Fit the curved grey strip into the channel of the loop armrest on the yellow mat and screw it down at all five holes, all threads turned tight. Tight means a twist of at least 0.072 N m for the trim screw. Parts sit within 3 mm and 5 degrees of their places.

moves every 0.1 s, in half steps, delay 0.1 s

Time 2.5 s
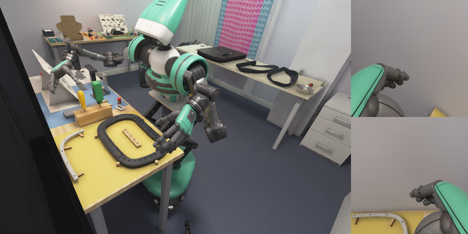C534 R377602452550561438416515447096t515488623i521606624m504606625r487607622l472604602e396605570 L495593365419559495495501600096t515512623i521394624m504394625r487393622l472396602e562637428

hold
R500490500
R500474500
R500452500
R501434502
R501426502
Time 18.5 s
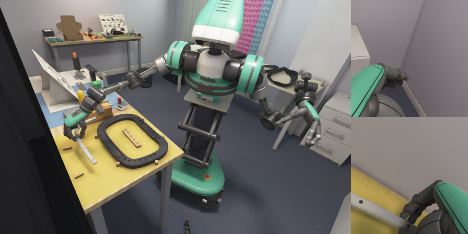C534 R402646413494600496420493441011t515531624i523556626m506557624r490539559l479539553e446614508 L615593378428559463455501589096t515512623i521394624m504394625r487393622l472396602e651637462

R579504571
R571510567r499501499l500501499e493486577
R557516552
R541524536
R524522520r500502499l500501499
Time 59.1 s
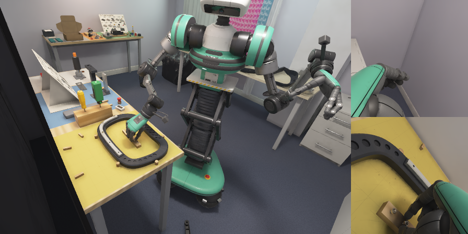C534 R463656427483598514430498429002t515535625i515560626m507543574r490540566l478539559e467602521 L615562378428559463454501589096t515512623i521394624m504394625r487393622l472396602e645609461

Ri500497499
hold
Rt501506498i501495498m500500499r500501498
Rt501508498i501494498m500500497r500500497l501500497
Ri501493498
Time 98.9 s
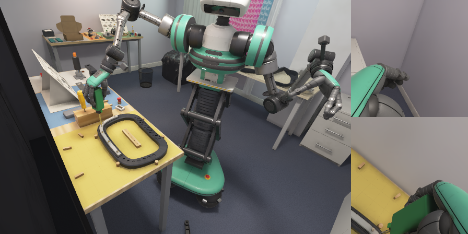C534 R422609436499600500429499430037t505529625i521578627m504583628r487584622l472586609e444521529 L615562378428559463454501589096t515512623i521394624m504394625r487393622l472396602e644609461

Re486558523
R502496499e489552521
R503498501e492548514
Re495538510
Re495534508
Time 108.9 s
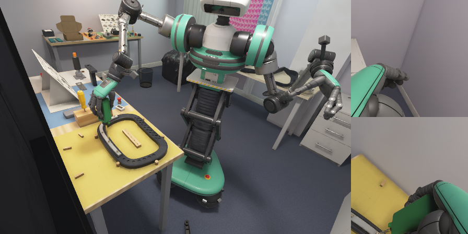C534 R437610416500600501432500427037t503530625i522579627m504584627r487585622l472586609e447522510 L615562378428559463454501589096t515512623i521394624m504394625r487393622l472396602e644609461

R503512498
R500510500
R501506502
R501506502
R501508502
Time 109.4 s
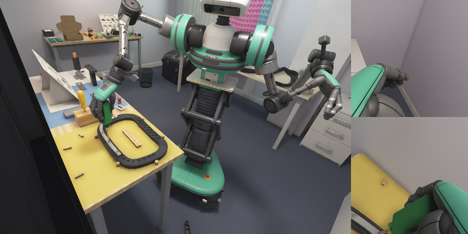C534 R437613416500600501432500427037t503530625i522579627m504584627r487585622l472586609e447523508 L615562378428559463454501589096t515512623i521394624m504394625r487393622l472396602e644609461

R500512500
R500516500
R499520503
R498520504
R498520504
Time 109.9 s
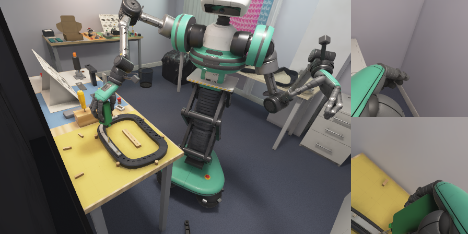C534 R437614415499600500432499427036t501530625i522578627m504584627r487586621l472586609e447523508 L615562378428559463454501589096t515512623i521394624m504394625r487393622l472396602e644609461

hold
R498520504
hold
R498520504
hold
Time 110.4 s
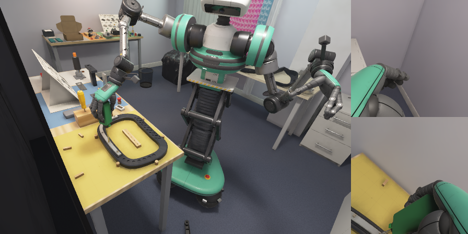C534 R437614415499600500432499427036t501530625i522578627m504584627r487586621l472586609e447523507 L615562378428559463454501589096t515512623i521394624m504394625r487393622l472396602e644609461

R498520504
hold
R498520504
hold
R498520504
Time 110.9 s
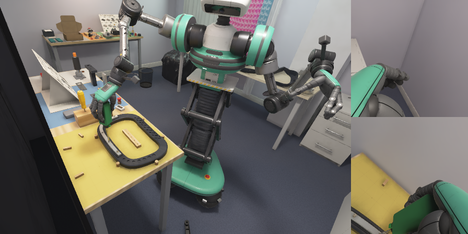C534 R437614415499600500432499427036t501530625i522578627m504584627r487586621l472586609e447523507 L615562378428559463454501589096t515512623i521394624m504394625r487393622l472396602e644609461

hold
hold
R498520504
hold
hold
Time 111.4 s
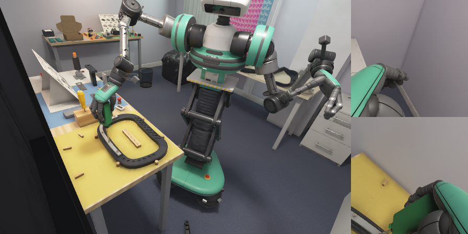C534 R437614415499600500432499427036t501530625i522578627m504584627r487586621l472586609e447523507 L615562378428559463454501589096t515512623i521394624m504394625r487393622l472396602e644609461

hold
R498520504
hold
hold
hold
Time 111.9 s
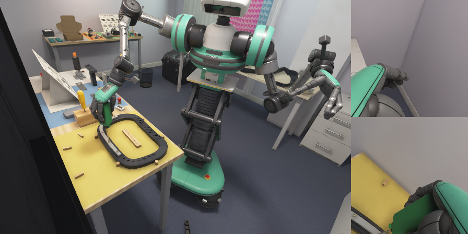C534 R437615415499600500432499427036t501530625i522578627m504584627r487586621l472586609e447524507 L615562378428559463454501589096t515512623i521394624m504394625r487393622l472396602e644609461

hold
hold
R498518504
hold
R498516504501502497500
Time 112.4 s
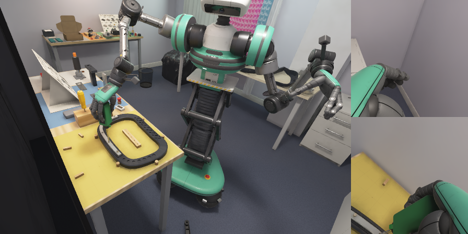C534 R437615415499600500432499426035t498530624i522577626m505584627r487586621l472586609e447524507 L615562378428559463454501589096t515512623i521394624m504394625r487393622l472396602e644609461

Rt509523495
R498516504t511523495i500497499
Rt514522496i500498500m498491499
Ri500498500m498492500
Rt517520498i500497500
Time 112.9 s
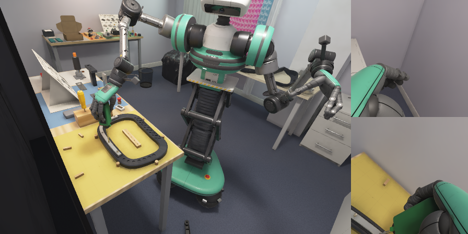C534 R437615415498600500433499426034t492530622i522574626m506584627r487586621l472586609e447524507 L615562378428559463454501589096t515512623i521394624m504394625r487393622l472396602e644609461

R498504504
R498496504
R498496504
hold
R499496503
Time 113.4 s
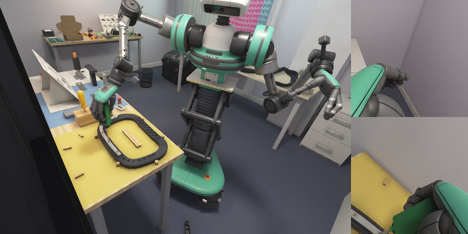C534 R437615416499600501433500425034t494530623i522574626m507584627r487585622l472586609e447523508 L615562378428559463454501589096t515512623i521394624m504394625r487393622l472396602e644609461

hold
hold
R501490502500492500500
R500486504500478500500
R500486504499470498500
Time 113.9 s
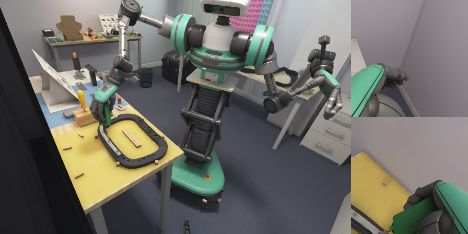C534 R437615416499600501435500424035t495530623i522575626m507585627r487585622l472586609e446523509 L615562378428559463454501589096t515512623i521394624m504394625r487393622l472396602e644609461

R500486504499468498500
R499488503500468500500
R499492503501468502500t505522494i499493499
R499494503500466500500t501523493m499491499r501501500
R500494504500466500500t499524493i499491499
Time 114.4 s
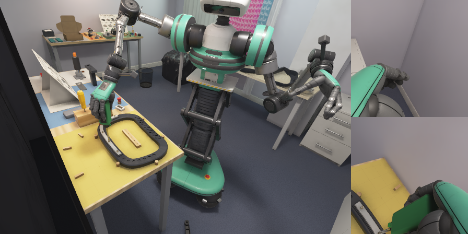C534 R436613417500600501459501409037t503530625i523578627m505585628r487583622l472586609e445524514 L615562378428559463454501589096t515512623i521394624m504394625r487393622l472396602e644609461

R499488506498474501500t500524493m499490499r501501500
R498482504498482501500t502524493
R501484502498490501500
hold
R503498501500498500500
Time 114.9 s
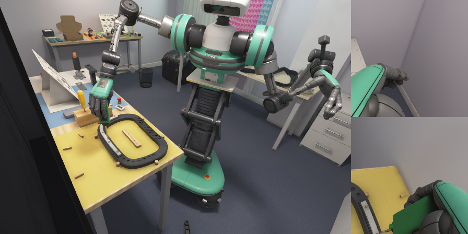C534 R436611418500600500479500402035t498531624i522577627m505585628r487585622l472586609e444525518 L615562378428559463454501589096t515512623i521394624m504394625r487393622l472396602e644609461

R500498500
hold
hold
R507496493501506502500
R517496482501512502500
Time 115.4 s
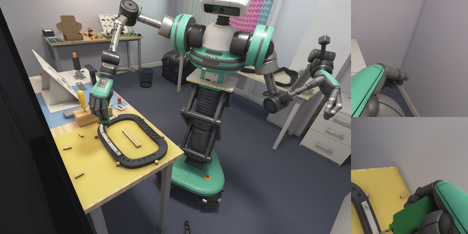C534 R436611418500600500480500402035t498531624i522577627m505585628r487585622l472586609e444525518 L615562378428559463454501589096t515512623i521394624m504394625r487393622l472396602e644609461

R528492469500520500500
R535492462500526500500
R540490454500530500500
R543492452500532500500
R540492454500532500500
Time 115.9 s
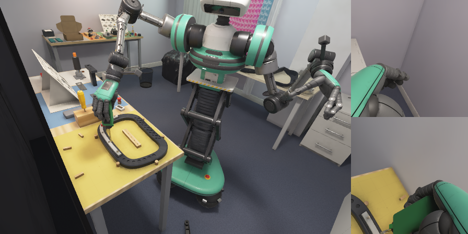C534 R443610410500600501462501407035t498531624i522577627m505585628r487585622l472586609e448520507 L615562378428559463454501589096t515512623i521394624m504394625r487393622l472396602e644609461

R536494459500528500500e524500450
R528498469498520501500e513512464
R518504480498514501500e505516478
R508504490
hold
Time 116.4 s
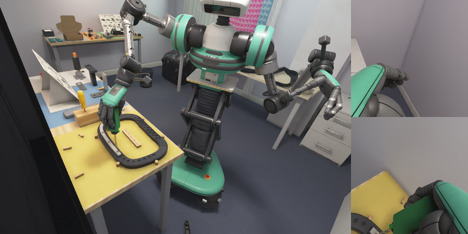C534 R451610401500600500444500417035t498531624i522577627m505585628r487585622l472586609e453521496 L615562378428559463454501589096t515512623i521394624m504394625r487393622l472396602e644609461

hold
R501496502
hold
R501500502
R499508503
R499514503503500501500
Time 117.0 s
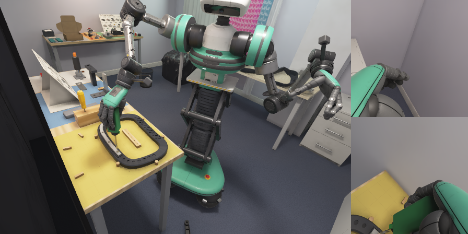C534 R451610400500600500443500418035t498531624i522577627m505585628r487585622l472586609e453521495 L615562378428559463454501589096t515512623i521394624m504394625r487393622l472396602e644609461

R501512502
R501506502
R501504502
R500508500
R500512500
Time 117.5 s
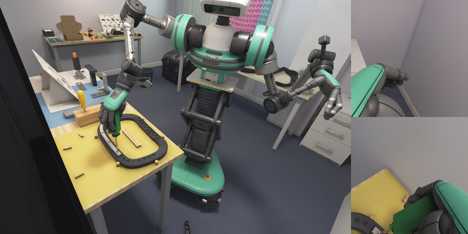C534 R451613401500600501443501418035t498531624i522577627m505585628r487585622l472586609e453523494 L615562378428559463454501589096t515512623i521394624m504394625r487393622l472396602e644609461

R501518502
R499522503
R497524502
R497524502
hold
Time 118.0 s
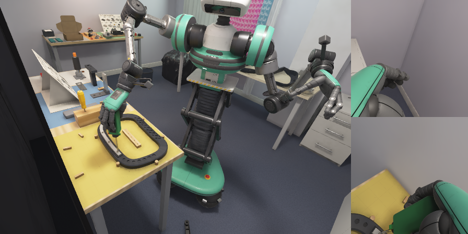C534 R452613400499600500443500418035t496531624i522576626m505585628r487585621l472586609e454523494 L615562379428559463454501589096t515512623i521394624m504394625r487393622l472396602e644609461

hold
R499524506
R499524506
hold
hold
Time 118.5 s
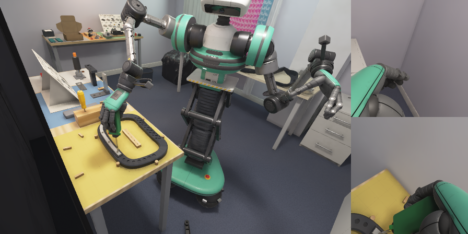C534 R452614400498600500443499418034t496531623i522576626m505585627r487585621l472586609e454523493 L615562379428559463454501589096t515512623i521394624m504394625r487393622l472396602e644609461

R496524505
hold
hold
hold
hold
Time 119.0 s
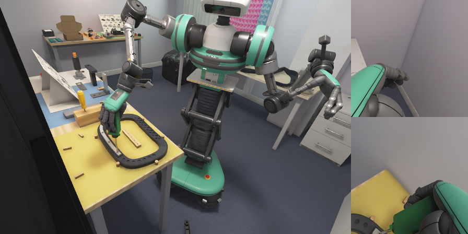C534 R451614400498600500443499418034t495531623i522576626m505585627r487586622l472586609e454523493 L615562378428559463454501589096t515512623i521394624m504394625r487393622l472396602e644609461

R499522506
R498522504
hold
hold
R499522506
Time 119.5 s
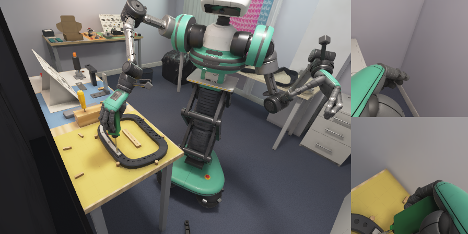C534 R451614400498600500443499418034t495531623i522575626m505585627r487586622l472586609e454523493 L615562378428559463454501589096t515512623i521394624m504394625r487393622l472396602e644609461

R498522504
hold
hold
R499522506
hold
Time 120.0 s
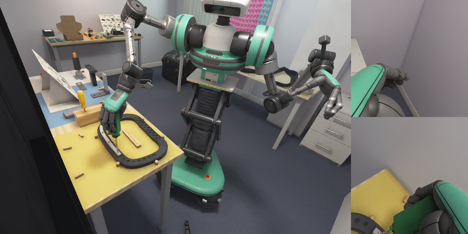C534 R452615401499600501443500418034t495531623i522576626m505585628r487586622l472586609e454523493 L615562378428559463454501589096t515512623i521394624m504394625r487393622l472396602e644609461

hold
hold
hold
hold
hold
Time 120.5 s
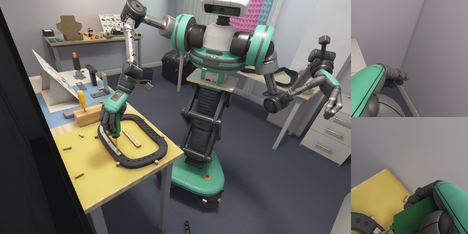C534 R452615400499600501443500418034t494531623i522575626m505585628r487586622l472586609e454524493 L615562378428559463454501589096t515512623i521394624m504394625r487393622l472396602e644609461

hold
hold
hold
R496516505501504497500
R496510505
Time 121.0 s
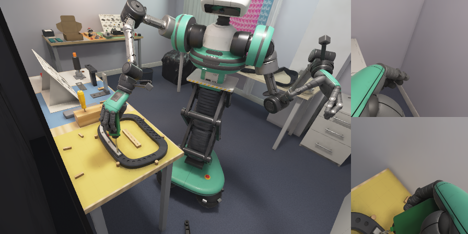C534 R452615400498600501445500417032t490532621i522573626m507584627r487586621l472586609e454524493 L615562378428559463454501589096t515512623i521394624m504394625r487393622l472396602e644609461

R496500505
R498496504
R498496504
hold
hold
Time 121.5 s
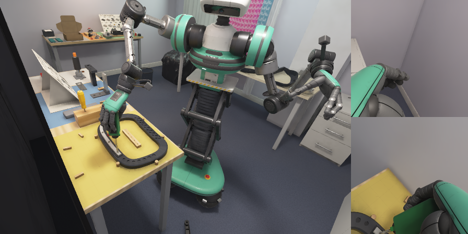C534 R451615400499600501444500417032t490532622i522573626m507585627r487586622l472586609e453523494 L615562378428559463454501589096t515512623i521394624m504394625r487393622l472396602e644609461

hold
R499492503502494499500
R499488503502482499500
R499486506500474500500
R500486504500472500500
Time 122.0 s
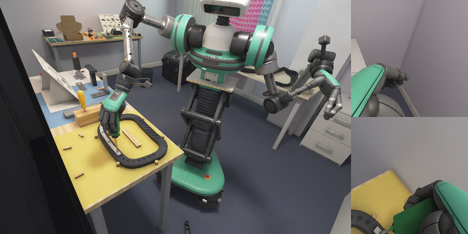C534 R451615401500600501452501412034t493531623i522575626m506585628r487586622l472586609e452524496 L615562378428559463454501589096t515512623i521394624m504394625r487393622l472396602e644609461

R500488504501472502500
R499492503501472502500
R499498506500472500500
R498498504500472500500
R498488504500476500500t506524494
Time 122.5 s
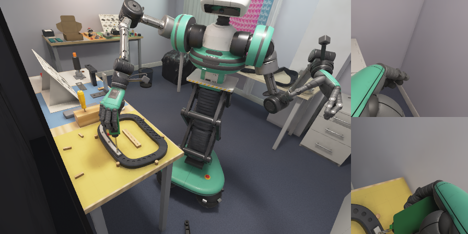C534 R451613402500600501475501403034t495531623i522576626m505585628r487585622l472586609e450524500 L615562378428559463454501589096t515512623i521394624m504394625r487393622l472396602e644609461

R499480503500482500500
R501482502500490500500
hold
hold
hold
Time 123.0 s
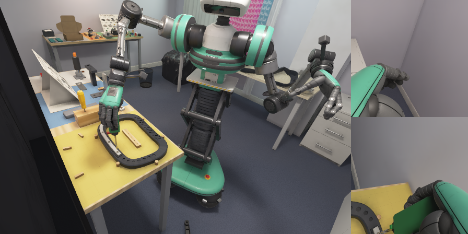C534 R451611402500600501486501401034t495531623i522576626m505585628r487585622l472586609e448526502 L615562378428559463454501589096t515512623i521394624m504394625r487393622l472396602e644609461

hold
R490490518500508500500
R479480539500516500500
R465468561500524500500
R457462576501530502500
R449458585501536502500
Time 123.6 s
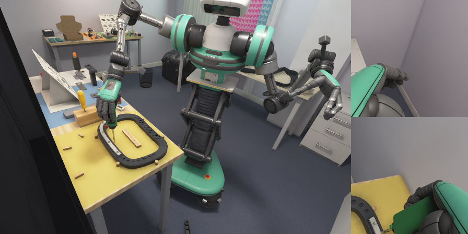C534 R446607411500600501474501403034t495531623i522576626m505585628r487585622l472586609e447523509 L615562378428559463454501589096t515512623i521394624m504394625r487393622l472396602e644609461

R447458589501538502500
R448464591500538500500
R448470591502538499500
R448480591502540499500
R448486591503540501500e494552586
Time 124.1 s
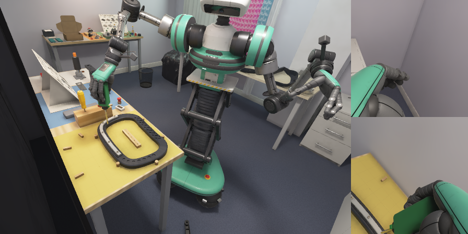C534 R432598433500600501444501417034t495531623i522576626m505585628r487585622l472586609e443523532 L615562378428559463454501589096t515512623i521394624m504394625r487393622l472396602e644609461

R449494590503540501500
R449498590501538502500
R451500589500538500500
R451500589502540499500
R450500587502540499500
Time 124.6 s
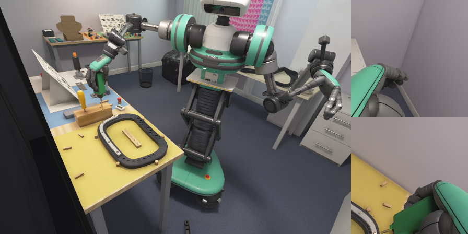C534 R420598455501600500420501440034t495531623i522576626m505585628r487585622l472586609e443542553 L615562378428559463454501589096t515512623i521394624m504394625r487393622l472396602e644609461

R452500586503538501500
R454504582503536501500
R457510576503532501500e528552527
R470522554503524501500
R484528531503514501500
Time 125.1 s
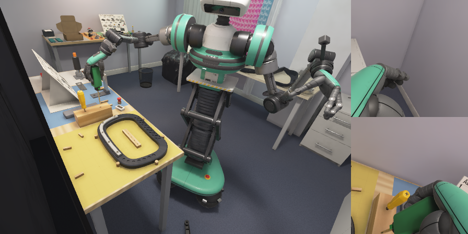C534 R409599474502600501405502468034t495531623i522576626m505585628r487585622l472586609e451567563 L615562378428559463454501589096t515512623i521394624m504394625r487393622l472396602e644609461

R495522510
hold
hold
R501496502
hold
R501502502
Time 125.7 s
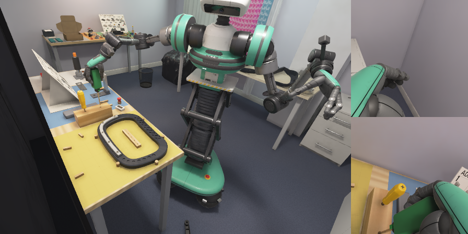C534 R407603477502600502404502471034t495531623i522576626m505585628r487585622l472586609e452569564 L615562378428559463454501589096t515512623i521394624m504394625r487393622l472396602e644609461

R500512500499500503500
R502522499
R503526501
R501520502
hold
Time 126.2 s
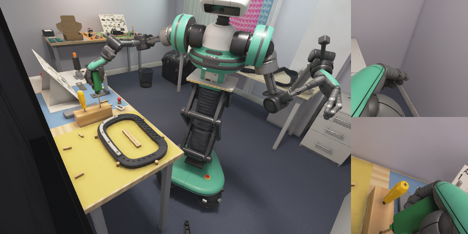C534 R408607477501600501404501471034t495531623i522576626m505585628r487585622l472586609e453571565 L615562378428559463454501589096t515512623i521394624m504394625r487393622l472396602e644609461

hold
hold
R502518499
R502538499
R500554500e503504505
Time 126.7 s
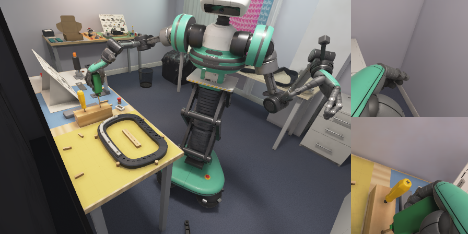C534 R408611477501600501404501471034t495531623i522576626m505585628r487585622l472586609e454571565 L615562378428559463454501589096t515512623i521394624m504394625r487393622l472396602e644609461

R498552501e502502503
R499544503
R500528500
hold
R500502500
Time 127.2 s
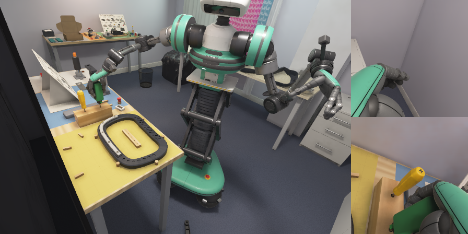C534 R407623477501600501404501471034t495531623i522576626m505585628r487585622l472586609e455573566 L615562378428559463454501589096t515512623i521394624m504394625r487393622l472396602e644609461

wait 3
R501500502t504518496i499495499m499492499
Rt501506499i500498500m500497500
Rt500499500i500501500m500501500r500501500
R500500500t500499500i500501500m500501500r500502500l500502500
Rt500499500i500502500m500502500r500503500l500501500
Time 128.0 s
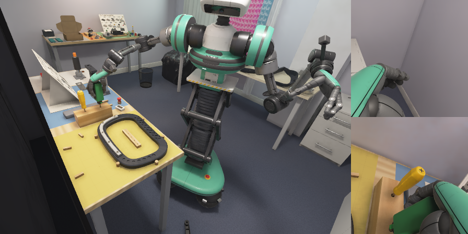C534 R407623477500600501404501472037t495529624i522577627m506586628r487586622l472587609e455573566 L615562378428559463454501589096t515512623i521394624m504394625r487393622l472396602e644609461

Rt500498500i500503500m500503500r500503500l500502500
Rt504495500i500505500m499506500r500506500l500505499
Rt512487500i499508499m499510498r501510499l500509497
Rt513481500i499511499m498514497r501516499l500511495
Rt512482500i499511499m498517496r501518499l500509496
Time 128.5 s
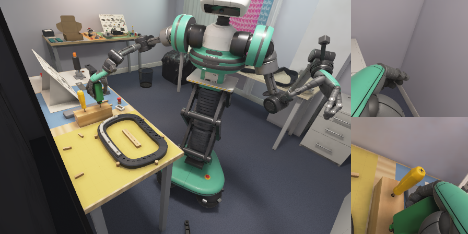C534 R407623477500600501404501472054t502521624i522584626m505595627r487595621l472595607e455573566 L615562378428559463454501589096t515512623i521394624m504394625r487393622l472396602e644609461

Rt509489500i499505499m499509498r500509500
Ri499500500m500501500l500504498
Rt504499500i500496500m500494501r500496501l500501500
Ri500496500m500493501r500496500l500498501
Ri500496500m500494500r500495500l500497502
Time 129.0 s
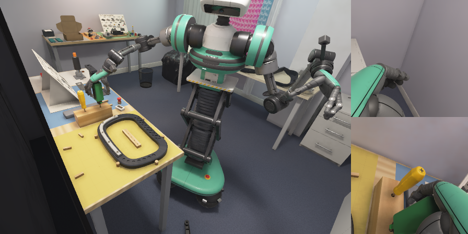C534 R407623477500600501404501471074t514507624i521589625m504603625r488606622l472601604e455573566 L615562378428559463454501589096t515512623i521394624m504394625r487393622l472396602e644609461

Ri500498500m500495500r500495500l500497502
Rm500495500r500496500l500497502
Rm500495500r500496500l500497501
Rm500495500r500496500l500496502
Rm500496500r500495500l500497501
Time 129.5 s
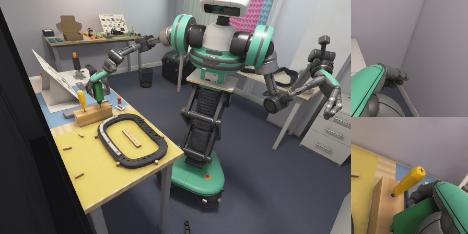C534 R407623477500600501404501471069t515507624i521586625m504595625r488599621l473594607e455573566 L615562378428559463454501589096t515512623i521394624m504394625r487393622l472396602e644609461

Rm500496500r500495500l500498501
Rm500496500r500496500l500498501
R500496500m500495500l500497501
R500478500
R500456500r500499500
